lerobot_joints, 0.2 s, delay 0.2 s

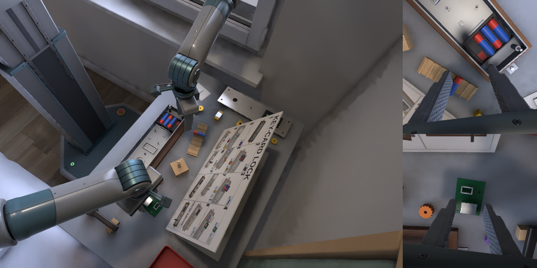R joints 41 34 -78 92 -131 75 -115, 507 -188 42, 0 0 -100, -10 -99 0, 46. L joints 58 29 -104 104 54 -71 -41, 451 109 87, -1 0 -100, -81 58 0, 61. Torso joints 887. Base. Camera 704 -260 852, -20 41 -89, 85 52 5
{"right_j1.pos": 41.1, "right_j2.pos": 33.7, "right_j3.pos": -78.4, "right_j4.pos": 92.0, "right_j5.pos": -131.3, "right_j6.pos": 75.3, "right_j7.pos": -114.6, "right_grip.pos": 36, "left_j1.pos": 57.8, "left_j2.pos": 28.9, "left_j3.pos": -103.6, "left_j4.pos": 104.4, "left_j5.pos": 53.8, "left_j6.pos": -71.2, "left_j7.pos": -40.7, "left_grip.pos": 48, "t1.pos": 887.2, "forward.pos": 0.0, "left.pos": 0.0, "turn_left.pos": 0.0}

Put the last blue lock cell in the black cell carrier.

{"right_j1.pos": 41.0, "right_j2.pos": 33.7, "right_j3.pos": -78.4, "right_j4.pos": 91.9, "right_j5.pos": -131.3, "right_j6.pos": 75.3, "right_j7.pos": -114.6, "right_grip.pos": 36, "left_j1.pos": 52.5, "left_j2.pos": 27.9, "left_j3.pos": -94.2, "left_j4.pos": 92.9, "left_j5.pos": 54.1, "left_j6.pos": -71.5, "left_j7.pos": -9.4, "left_grip.pos": 52, "t1.pos": 887.6, "forward.pos": 0.1, "left.pos": 0.0, "turn_left.pos": 0.0}
